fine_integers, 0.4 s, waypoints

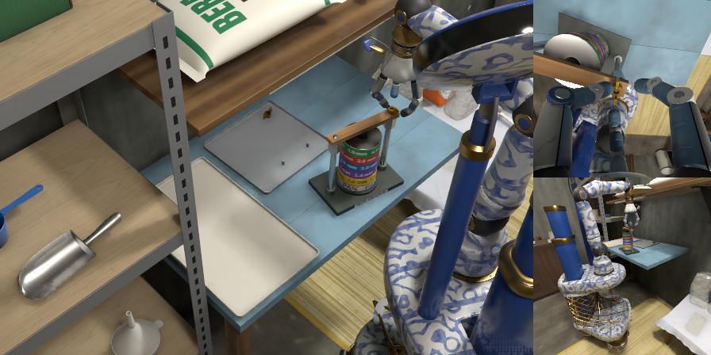R 307 147 993, 5 1 -100, 11 -99 0, 41, tips 0 -21 144, 22 13 147, -37 8 147. Base. Camera -827 715 2091, 65 -16 -74, -23 -97 0
30667,14664,99279,-31290,-1801,-764,4078,0,-2150,14370,2248,1325,14671,-3682,758,14717,0,0,0

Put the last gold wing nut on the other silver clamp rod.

32568,15633,100344,-30076,-8386,-2513,3836,0,-2604,14621,2301,1353,14670,-2463,1264,14672,7,4,0
